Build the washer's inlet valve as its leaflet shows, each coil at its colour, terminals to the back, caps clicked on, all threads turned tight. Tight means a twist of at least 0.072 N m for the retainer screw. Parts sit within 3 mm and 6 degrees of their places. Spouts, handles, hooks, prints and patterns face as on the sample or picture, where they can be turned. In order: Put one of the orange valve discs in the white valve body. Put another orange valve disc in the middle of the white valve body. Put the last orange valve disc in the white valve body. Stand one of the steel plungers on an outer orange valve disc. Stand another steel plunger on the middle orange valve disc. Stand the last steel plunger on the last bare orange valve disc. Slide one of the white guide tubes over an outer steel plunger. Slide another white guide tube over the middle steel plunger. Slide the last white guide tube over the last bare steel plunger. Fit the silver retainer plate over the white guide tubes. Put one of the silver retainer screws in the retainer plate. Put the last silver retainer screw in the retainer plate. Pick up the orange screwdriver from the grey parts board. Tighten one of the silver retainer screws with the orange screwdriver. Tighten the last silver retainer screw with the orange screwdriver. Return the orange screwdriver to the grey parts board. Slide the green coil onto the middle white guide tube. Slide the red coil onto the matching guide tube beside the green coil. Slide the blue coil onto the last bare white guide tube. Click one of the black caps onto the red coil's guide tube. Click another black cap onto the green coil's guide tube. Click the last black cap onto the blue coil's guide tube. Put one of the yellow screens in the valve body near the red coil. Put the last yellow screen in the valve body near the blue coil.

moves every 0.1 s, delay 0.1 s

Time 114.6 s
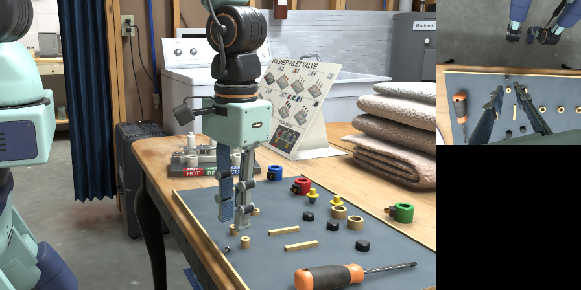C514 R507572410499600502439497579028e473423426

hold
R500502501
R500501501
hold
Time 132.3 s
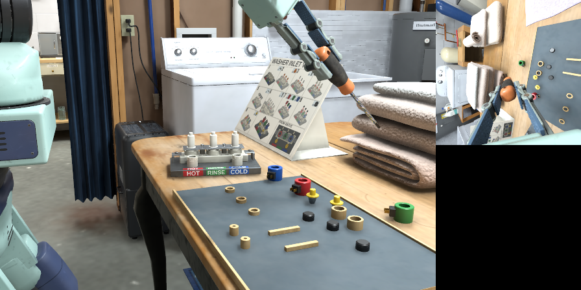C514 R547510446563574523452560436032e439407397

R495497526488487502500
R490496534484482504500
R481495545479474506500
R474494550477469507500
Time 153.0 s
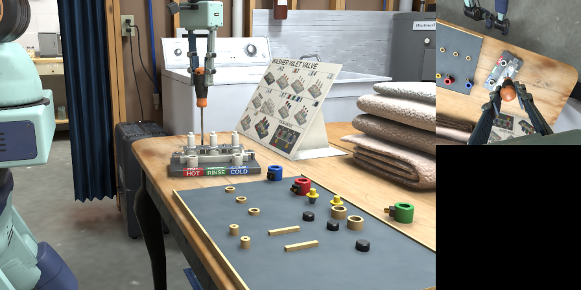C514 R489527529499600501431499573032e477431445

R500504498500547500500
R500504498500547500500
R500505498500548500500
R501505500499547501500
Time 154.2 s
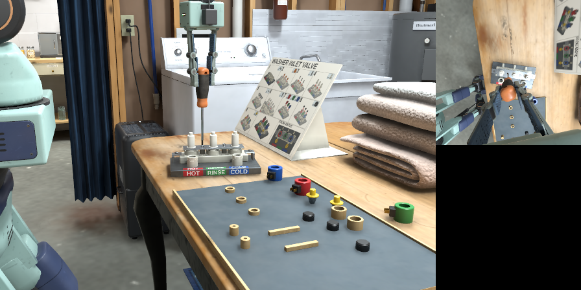C514 R489527528499600501589501545032e463421451

hold
R500500500500498500500
R500495500500495500500e504501495
R499494500500487499500e511505491
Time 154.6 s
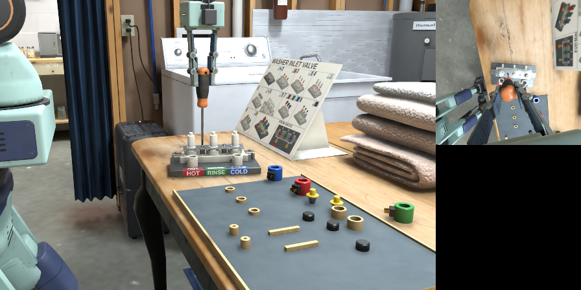C514 R490527528499600501589501546032e464421451

R499496500500477499500e518509490
R501499501500462500500e520512491
R501500501500449500500
R501500502500442500500
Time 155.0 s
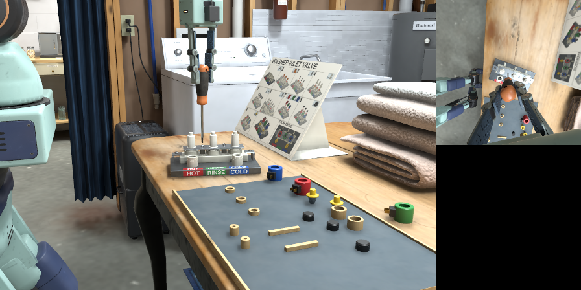C514 R490525528499600501551500586032e471425446

R500500503500442500500
R500500502500441500500
R499500501500441500500
R498500502500441500500
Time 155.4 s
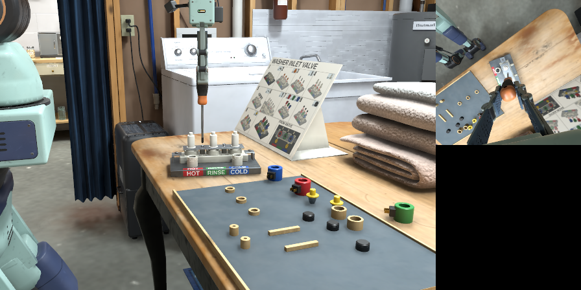C514 R490525529499600501476499597032e478431444

R499501501500442500500e517518494
R498501501500442500500
R498500499501442500500e511512495
R498500499501442500500
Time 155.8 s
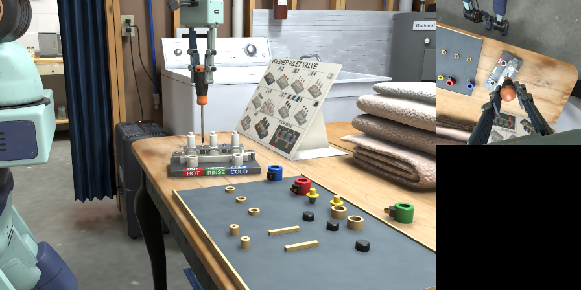C514 R489525529499600501406499533032e484438442

R498500499500442500500
R499501499500441500500
R499500500500442500500
R499500499500442500500
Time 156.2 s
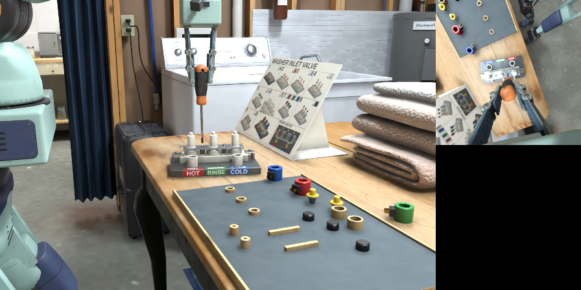C514 R488525529499600501409499458032e489444441

R500500499500441500500
R500500499500442500500e510518497
R500500499500442500500
R500501499500441500500
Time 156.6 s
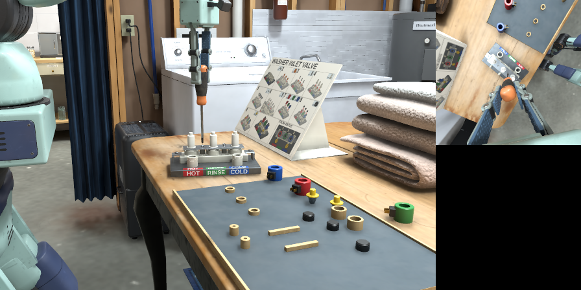C514 R488525528499600501474501403032e493452440

R499500498500443499500
R499500498500455499500e506513498
R500500499500470500500
R500501499500483500500
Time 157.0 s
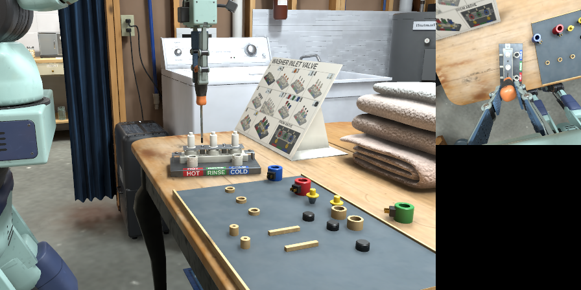C514 R488525527499600501546501411032e496457439

R500499500500492500500
hold
R500500500500499500500
hold
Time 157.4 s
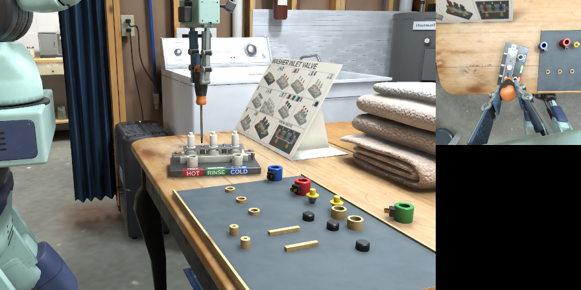C514 R488525528499600501556501417032e496457439

R500500500
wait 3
R501501500
R501504500
R501506500
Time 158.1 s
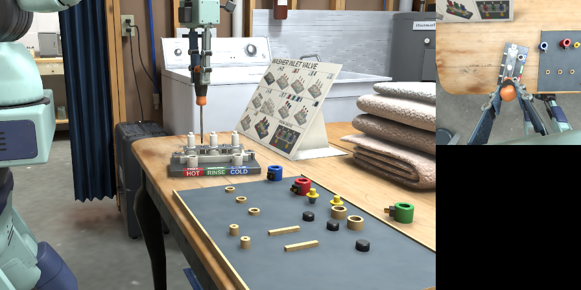C514 R488526528499600501557501418032e496458439

R500506500500502500500
R500505500500511500500
R500506501500523500500
R501506501500534501500
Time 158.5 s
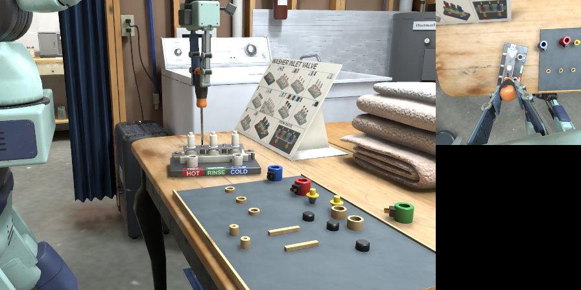C514 R488527527499600501547501412032e495457439

R501505501500542501500
R500505501500546500500
R500504501500548500500
R500504501500548500500
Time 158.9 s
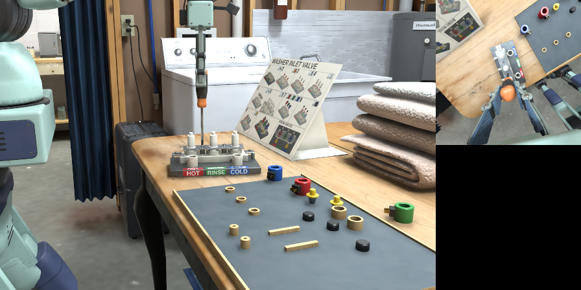C514 R488527528499600501487501401032e493451440

R500505501500548500500
R501504502499548500500
R501504502499547500500
R499505500500548499500
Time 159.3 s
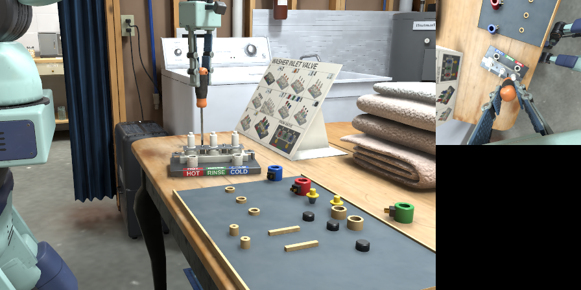C514 R489527529498600501425499434032e489445441

R500505500500547499500
R501504500500548500500
R503504501499547501500
R501505500499547500500
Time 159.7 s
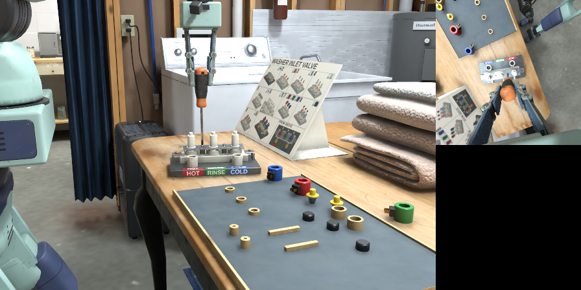C514 R489527529499600501400499498032e485439442

R501505500499547500500
R501504500499547500500
R501504500499547500500
R501505499499547500500
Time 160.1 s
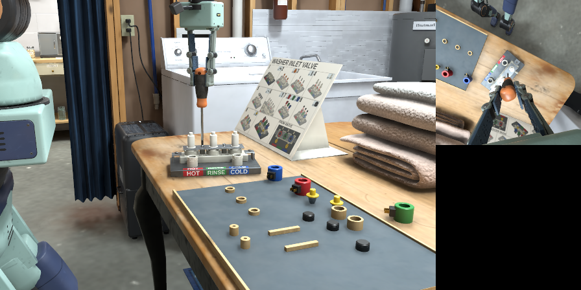C514 R489527529498600501422498563032e480433444

R501505498500547500500
R500504498500547500500
R500504500499547500500
R500505500499547500500
